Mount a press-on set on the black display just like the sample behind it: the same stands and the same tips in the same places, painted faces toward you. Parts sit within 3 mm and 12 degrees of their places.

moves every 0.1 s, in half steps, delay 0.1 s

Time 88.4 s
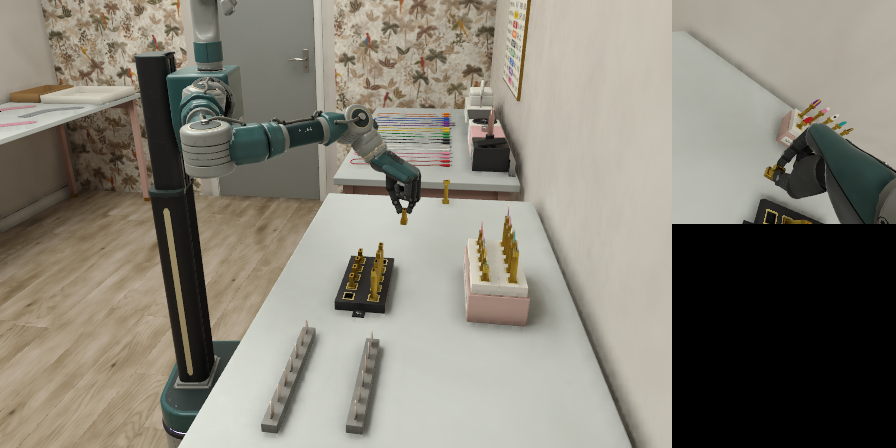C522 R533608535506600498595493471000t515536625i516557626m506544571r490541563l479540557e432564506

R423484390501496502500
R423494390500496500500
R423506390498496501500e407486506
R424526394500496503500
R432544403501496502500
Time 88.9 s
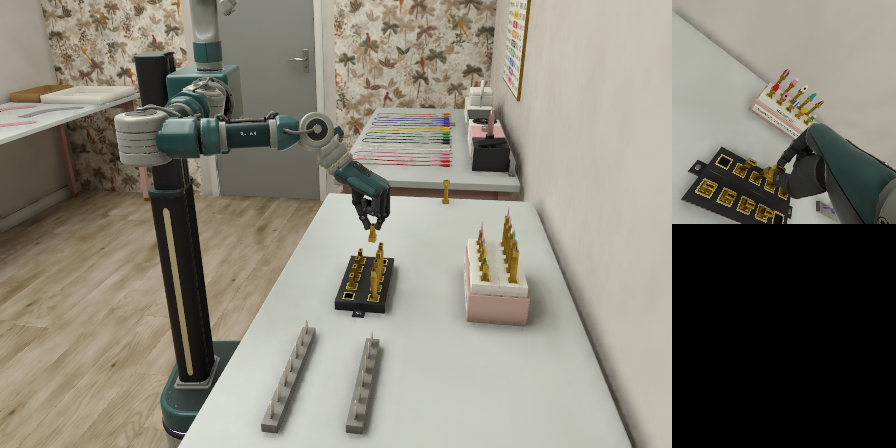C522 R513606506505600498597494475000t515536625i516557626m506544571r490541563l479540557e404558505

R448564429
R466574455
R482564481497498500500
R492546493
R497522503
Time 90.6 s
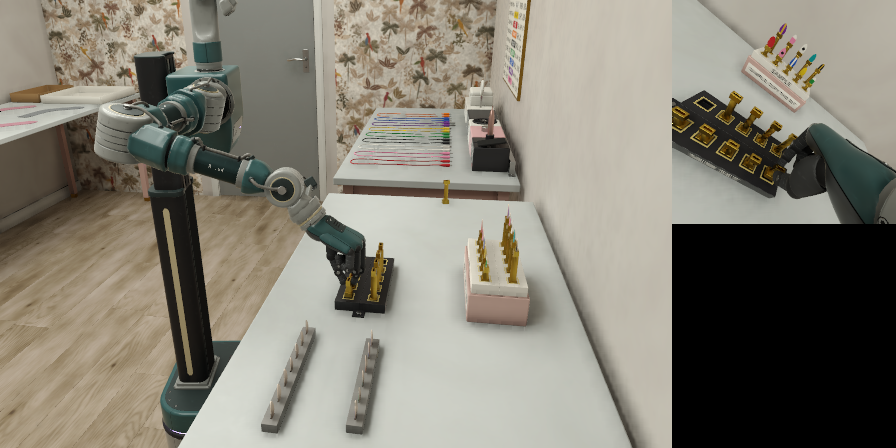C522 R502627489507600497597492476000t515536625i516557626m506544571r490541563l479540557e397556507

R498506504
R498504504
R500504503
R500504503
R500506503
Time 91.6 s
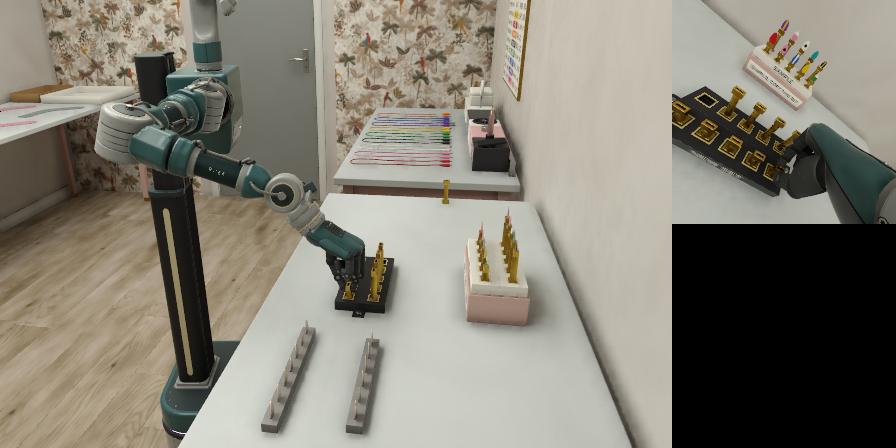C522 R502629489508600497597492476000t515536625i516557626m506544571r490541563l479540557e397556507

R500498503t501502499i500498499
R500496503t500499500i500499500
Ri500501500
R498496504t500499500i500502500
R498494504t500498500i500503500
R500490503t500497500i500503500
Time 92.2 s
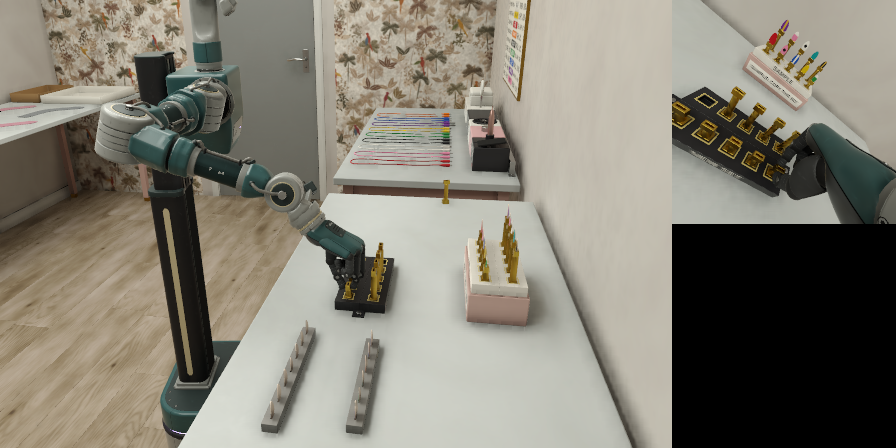C522 R502629489507600497597492476001t515535625i516558626m506544571r490541563l479540557e397556507

R500474503t500494500i499507500m500500501r500500501l500500501
R498458501m500500502r500500502
R498452501t500497500i499504500l500500502e488508502
R500456503m500500502r500500502e491506502
R500472503m500500502l500499501
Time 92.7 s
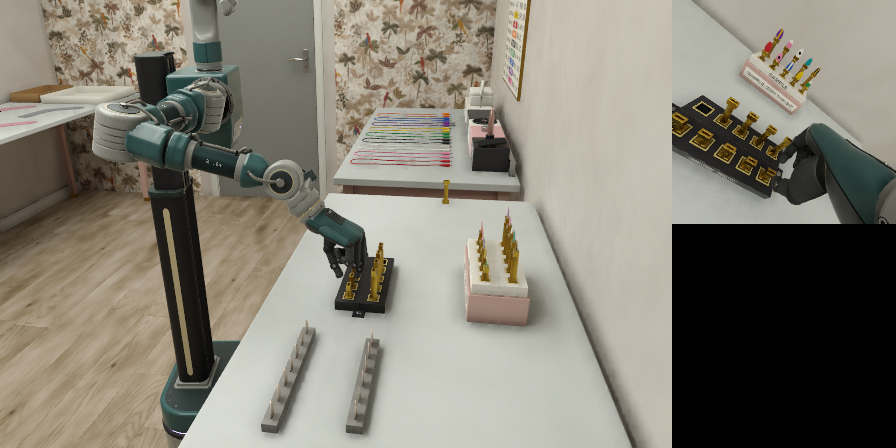C522 R502622489507600497597492476010t515529625i515565626m506544572r490541564l478540558e395557507

Rr500499501
hold
Rl501500501
B499501501
B495508505
B487521512
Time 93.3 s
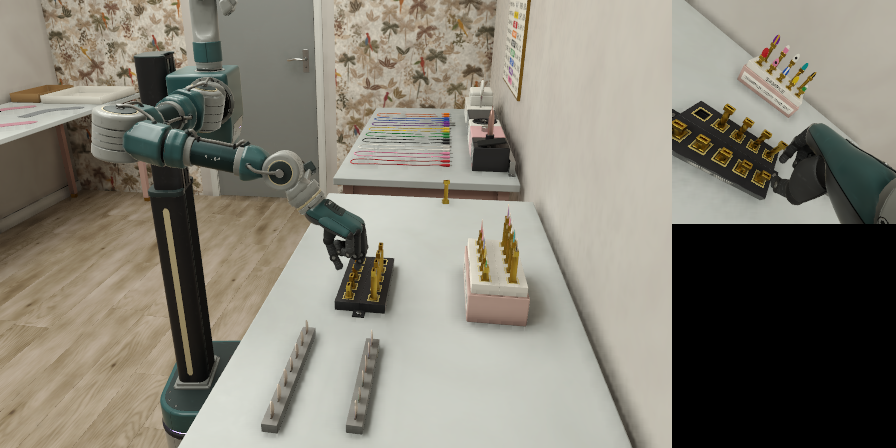C522 R502618489507600497597492476011t515529625i515565626m506543574r490540566l479539560e394557507

B479535519
B474543523
B473544524
B477537521
B485523514
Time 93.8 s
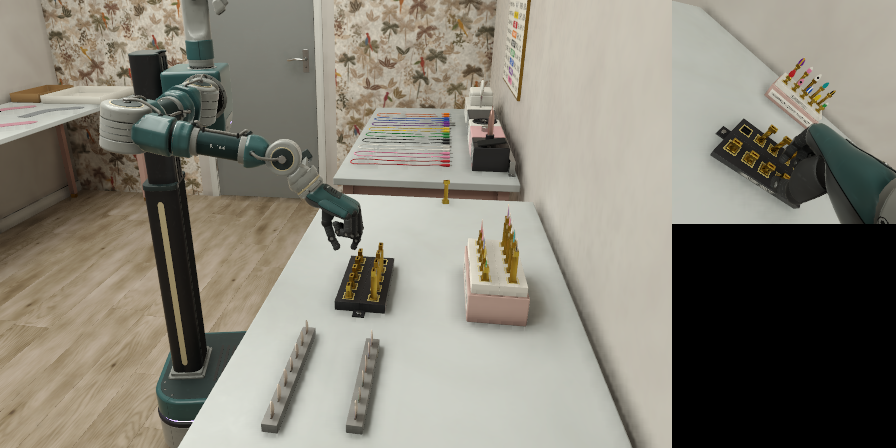C522 R500617514508600497598492483011t515529625i515565626m506543574r490540566l479539560e392556524

B496510506
B506510509
B514523518
B518536528
B518540530
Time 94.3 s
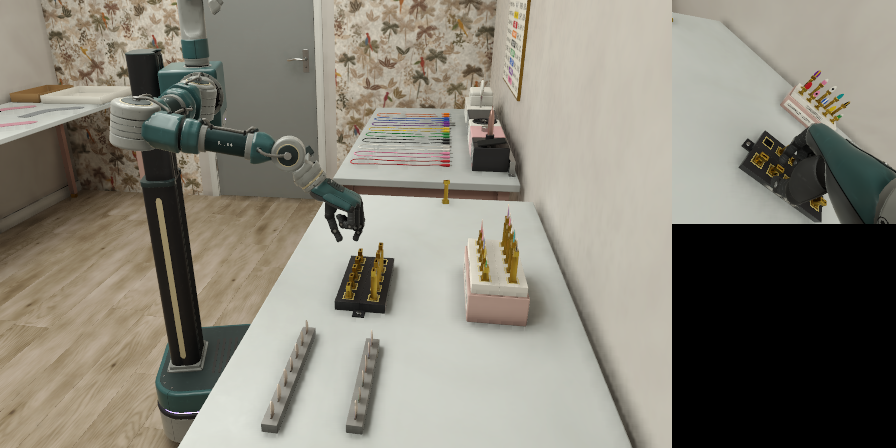C522 R505619527508600499599492487011t515529625i515565626m506543574r490540566l479539560e396557535

B514533525
B507518513
hold
hold
hold
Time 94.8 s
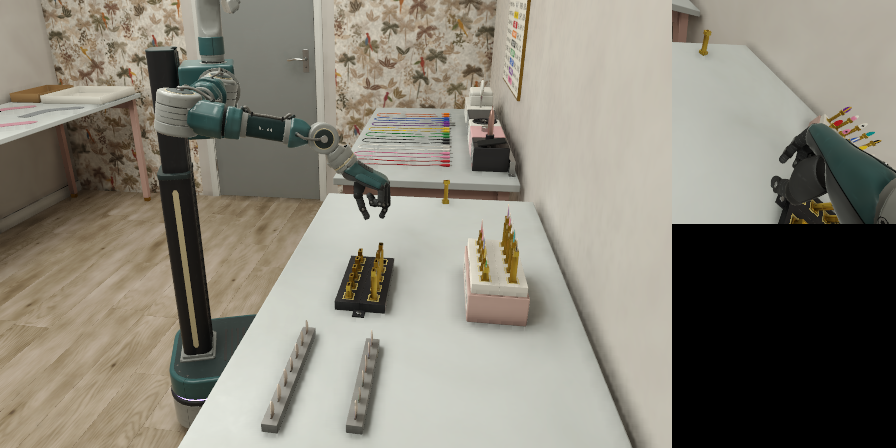C522 R519618552508600498600492495011t515529625i515565626m506543574r490540566l479539560e409557550

hold
hold
hold
hold
hold
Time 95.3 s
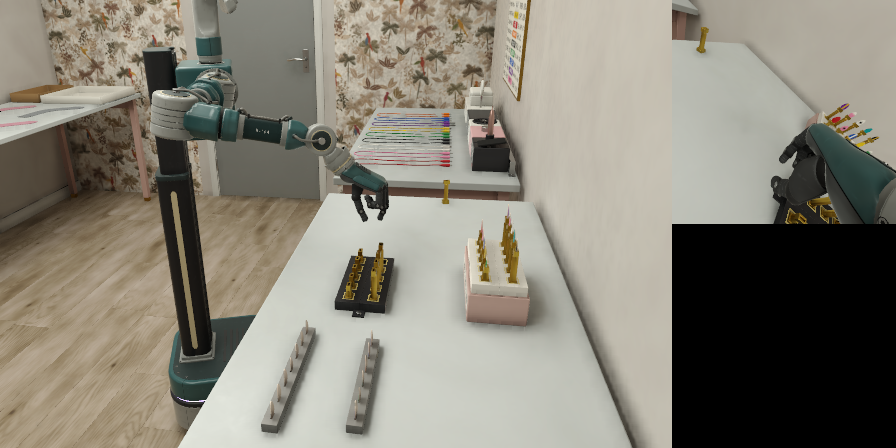C522 R518618551508600498600492494011t515529625i515565626m506543574r490540566l479539560e409557549

R511488520500510500500
R528480541500520500500
R550484571500534500500
R565492586500544500500
R575496599499552498500
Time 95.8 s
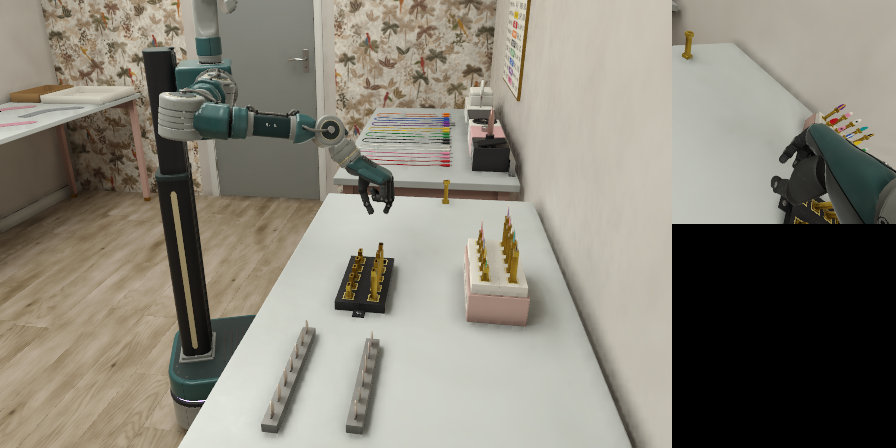C522 R523616558507600498598492480011t515529625i515565626m506543574r490540566l479539560e415558549

R579496603499556498500
R581496607499558498500
R581496607500558500500
R579496606500558500500e656524582
R579496606499558498500e648516599
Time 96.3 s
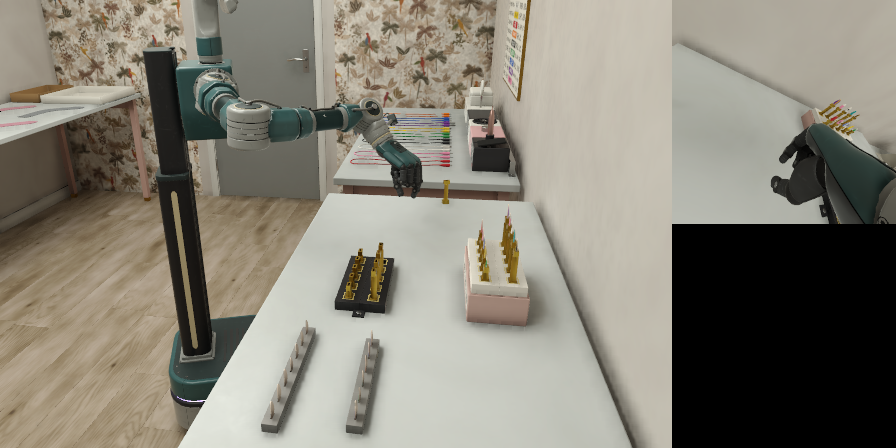C522 R544615584505600495577492436011t515529625i515565626m506543574r490540566l479539560e452566558

R579496606499558498500
R579498603499556498500
R576496600499554498500
R573496596499552498500
R561498585499546498500
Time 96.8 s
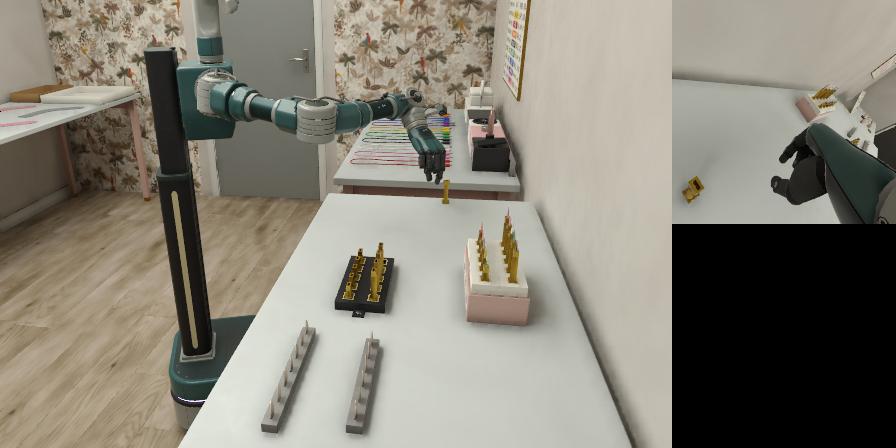C522 R565614611503600493535493407011t515529625i515565626m506543574r490540566l479539560e486570590

R550500571499538498500
R536506551499528498500
R521516532500516497500
R509520514500508497500
R500514503
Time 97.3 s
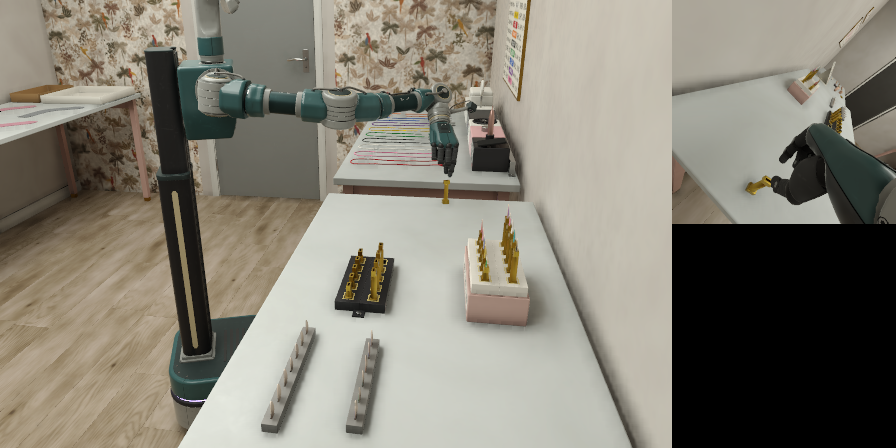C522 R578616628500600493505493400011t515529625i515565626m506543574r490540566l479539560e498570625

hold
hold
R497498503
hold
hold
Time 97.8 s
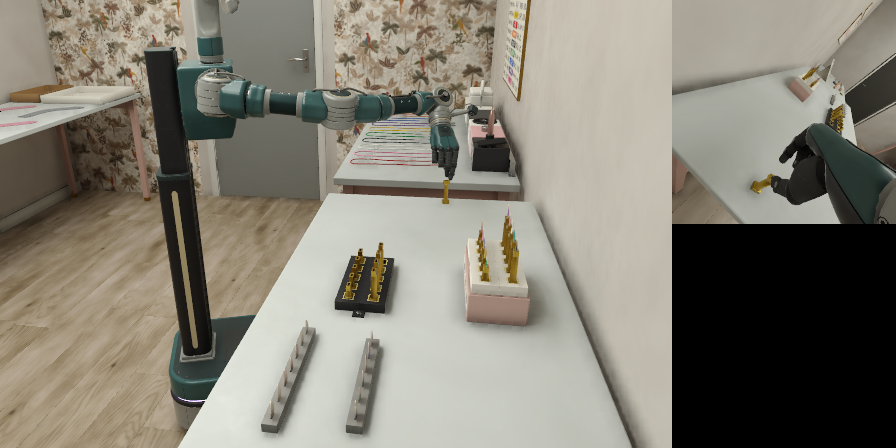C522 R578618628501600493503493400011t515529625i515565626m506543574r490540566l479539560e498570627

hold
hold
hold
R494498499
hold
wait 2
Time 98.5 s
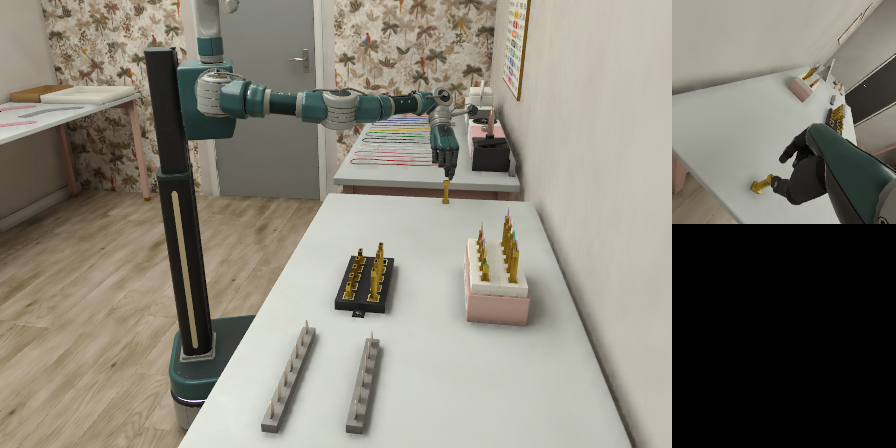C522 R578618628501600493503493400011t515529625i515565626m506543574r490540566l479539560e498570626

R492498509501500502500
R487500516
R489500514501500502500
hold
hold
hold
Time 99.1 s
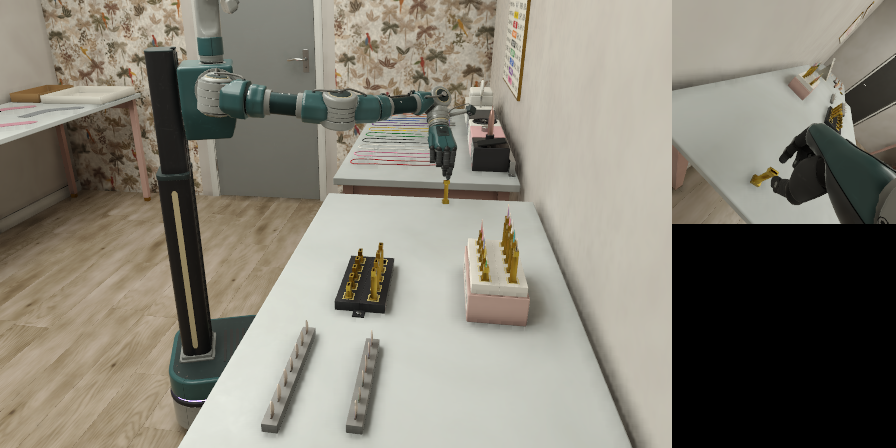C522 R577618630500600494503494400011t515529625i515565626m506543574r490540566l479539560e498571626

R497510500t500506500i500494500
R497520500
R496522501t500506500i501493500
R496514501t500506500i501493500
R496508501t500505500i501493500
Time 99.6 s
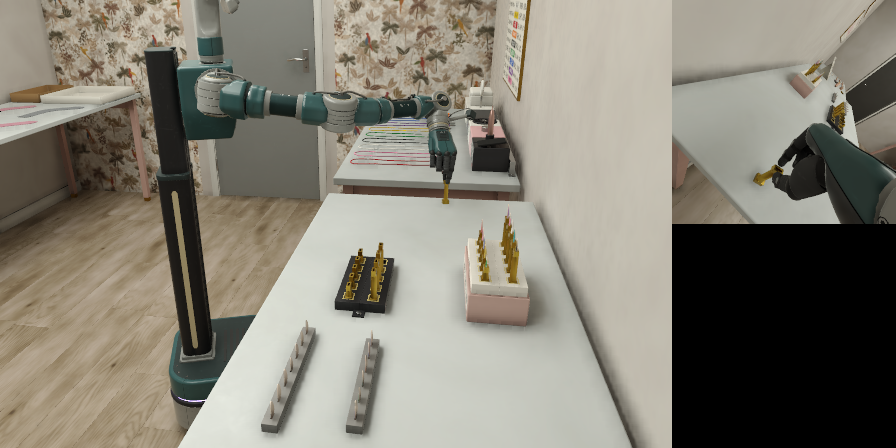C522 R577622630500600494503494400002t515535625i516558626m506544574r490540566l479539560e498572627

R496504501t500502499
Rt501503499i501495498m500500499r500500499l500500499
Rm500500498r500501498l500500498
Ri500497498m500500497
R497500503t500504499r500501498l500500498
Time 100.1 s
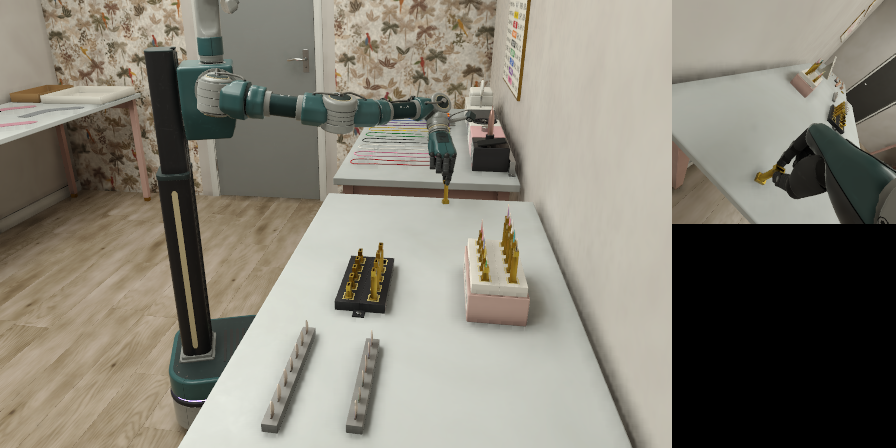C522 R577623630500600494503494400000t515535625i516556626m506544573r490540565l479539559e498573627

hold
hold
R489484486500496500500e500488472
R479472468500490500500
R465474441500480500500
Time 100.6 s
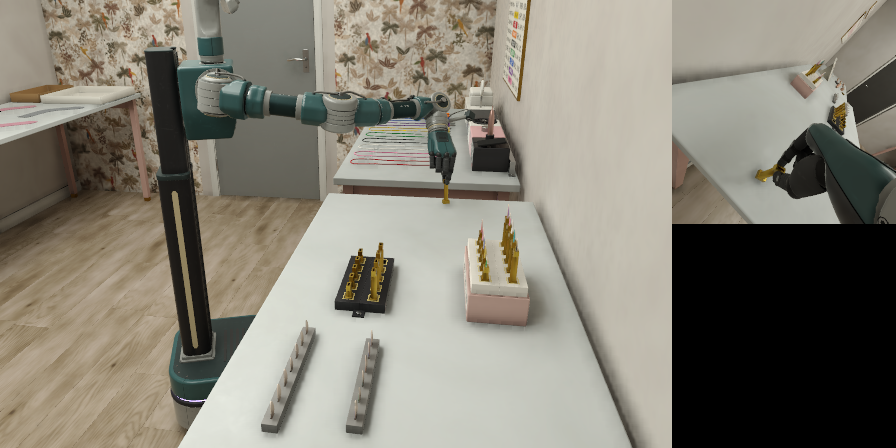C522 R576621629500600493505493400000t515536625i516556626m506544571r490541563l478539557e498572625

R453484423501472502500
R444490406501466502500
R439490400503462500500
R436490395501462502500
R436490392501462502500
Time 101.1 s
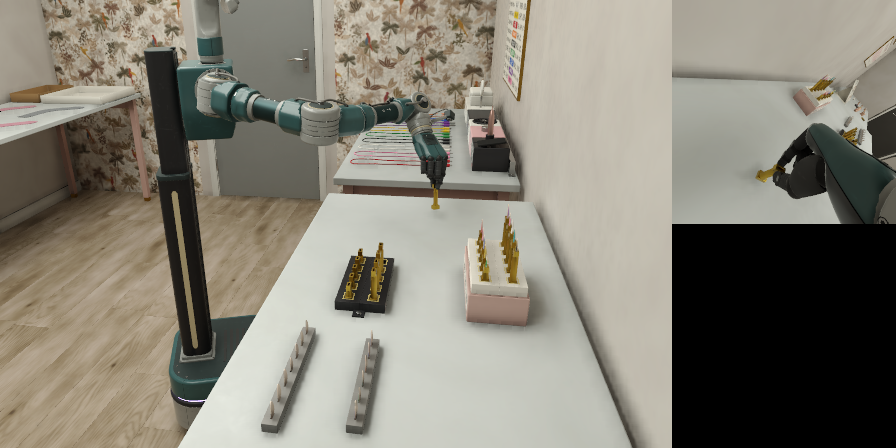C522 R563618605502600494533494406000t515536625i516556626m506544571r490541563l478539557e486572590

R437490394501460502500e399480391
R437490394501460502500e389474402
R437488394501460502500
R439490393501462502500
R439490393501462502500
